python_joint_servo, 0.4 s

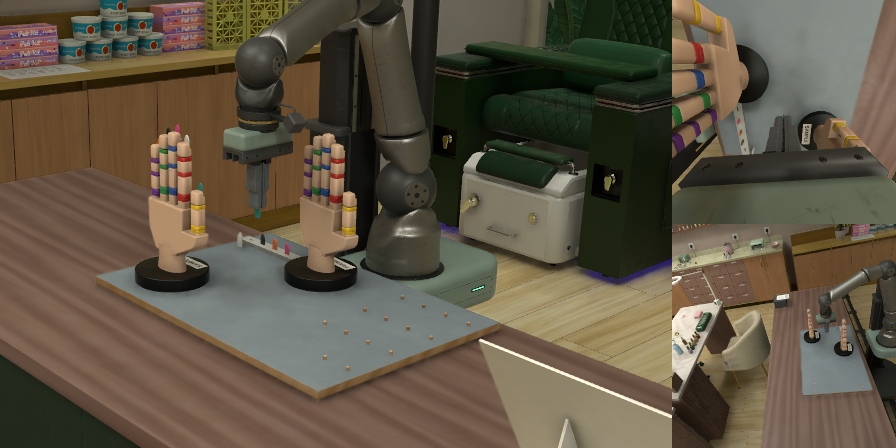R joints 115 9 39 102 -7 72 -79, 111 -432 158, -1 0 -100, 7 -100 0, 1. Torso joints 318. Base. Camera 1435 -1541 670, -68 66 -30, 69 72 3
arm.servo_j([2.010, 0.156, 0.679, 1.772, -0.114, 1.254, -1.372])
arm.gripper.move(0.001)
torso.move(0.318)
base.move(0.000, 0.000, 0.000)

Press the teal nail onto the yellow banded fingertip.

arm.servo_j([1.859, 0.151, 0.705, 1.649, -0.104, 1.382, -1.118])
arm.gripper.move(0.000)
